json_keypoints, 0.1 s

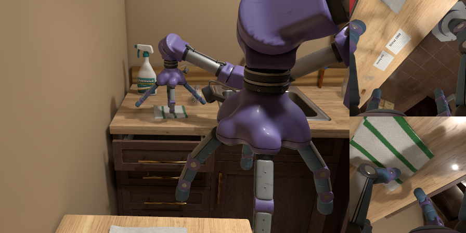R 703 -451 964, 0 0 -100, -25 97 0, 45, tips 0 -32 179, 146 0 157, 0 32 179, -146 0 157. L 444 406 1148, 0 0 -100, 0 -100 0, 195, tips 0 110 179, 110 0 179, 0 -110 179, -110 0 179. Camera 510 821 1456, 13 -91 -39, -99 -14 0
{"right": {"points": [702.6, -451.0, 1083.6, 710.7, -483.1, 963.7, 694.6, -419.8, 963.5], "thumb": [0.0, -32.5, 179.1], "index": [146.1, 0.0, 157.4], "middle": [0.0, 32.4, 179.0], "ring": [-146.1, 0.0, 157.4]}, "left": {"points": [444.2, 405.6, 1268.5, 444.2, 297.9, 1148.5, 444.2, 513.3, 1148.5], "thumb": [0.0, 109.8, 178.8], "index": [109.9, 0.0, 178.8], "middle": [0.0, -109.9, 178.8], "ring": [-109.9, 0.0, 178.8]}}

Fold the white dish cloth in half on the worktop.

{"right": {"points": [699.5, -444.3, 1056.6, 707.8, -476.5, 936.8, 691.7, -413.1, 936.5], "thumb": [0.0, -32.3, 179.1], "index": [146.4, 0.0, 157.7], "middle": [0.0, 32.3, 178.5], "ring": [-146.5, 0.0, 157.7]}, "left": {"points": [443.9, 405.6, 1268.6, 443.9, 297.9, 1148.6, 443.9, 513.3, 1148.6]}}
